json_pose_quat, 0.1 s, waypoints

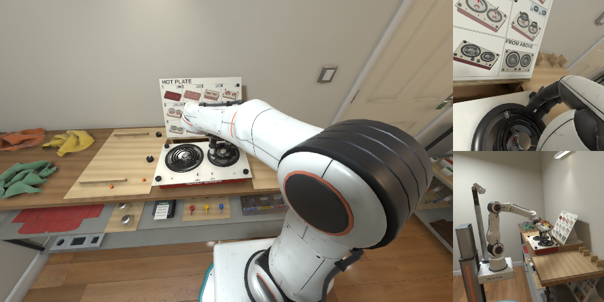R 547 118 100, 0 -1 -100, 64 -77 1, 102, tips 23 6 177, 33 129 178, 9 129 178, -14 61 80, -31 59 72. Base. Head -5 45. Camera 22 150 621, 70 -6 -71, -9 -100 0
{"arm": {"position": [0.547, 0.118, 0.100], "rotation": [0.005, 0.941, 0.339, 0.001], "gripper": 0.102, "thumb": [0.023, 0.006, 0.177], "index": [0.033, 0.129, 0.178], "middle": [0.009, 0.129, 0.178], "ring": [-0.014, 0.061, 0.080], "little": [-0.031, 0.059, 0.072]}, "base": [0.000, 0.000, 0.000], "head": [-0.087, 0.787]}

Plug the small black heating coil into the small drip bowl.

{"arm": {"gripper": 0.104, "thumb": [0.023, 0.004, 0.177], "index": [0.033, 0.130, 0.178], "middle": [0.009, 0.130, 0.178], "ring": [-0.014, 0.062, 0.079], "little": [-0.030, 0.059, 0.073]}, "base": [0.000, -0.001, 0.000], "head": [-0.087, 0.784]}
